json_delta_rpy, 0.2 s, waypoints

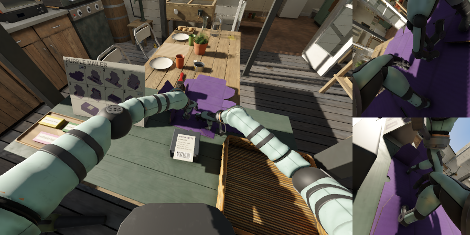R 538 -131 17, 8 20 -98, 70 69 20, 29, tips 13 10 91, 13 67 91, 5 37 63. L 619 -77 13, 10 5 -99, -65 76 -2, 81, tips 14 9 102, 17 -89 104, 4 -89 105. Base. Head 0 45. Camera 127 0 579, 63 0 -78, 0 -100 0

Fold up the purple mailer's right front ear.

{"right": {"position": {"x": -6.9, "y": -30.1, "z": 56.8}, "rotation": {"roll": 5.1, "pitch": -1.6, "yaw": -0.3}, "grip": 0.37, "thumb": {"thumb_x": 0.5, "thumb_y": -0.7, "thumb_z": 0.2}, "index": {"index_x": -0.2, "index_y": 0.0, "index_z": -0.1}, "middle": {"middle_x": 0.0, "middle_y": 0.7, "middle_z": 0.1}}, "left": {"position": {"x": -2.0, "y": 1.8, "z": -9.7}, "rotation": {"roll": 1.0, "pitch": 0.8, "yaw": -0.5}, "grip": 0.87, "thumb": {"thumb_x": 2.7, "thumb_y": -2.8, "thumb_z": 0.3}, "index": {"index_x": 0.3, "index_y": -0.5, "index_z": 0.6}, "middle": {"middle_x": 1.4, "middle_y": 7.9, "middle_z": 2.3}}, "head": {"pan": 0.1, "tilt": 0.0}}
